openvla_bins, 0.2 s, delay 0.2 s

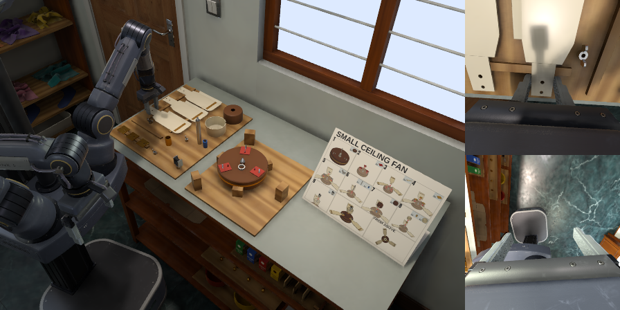R -339 160 992, 1 72 69, -39 64 -66, 110. L -378 -216 1917, 1 72 69, -65 53 -54, 40. Base. Camera 1201, -1 -72 -69

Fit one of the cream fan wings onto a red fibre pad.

128 128 128 128 128 128 255 129 114 115 128 128 128 0 128 128 128
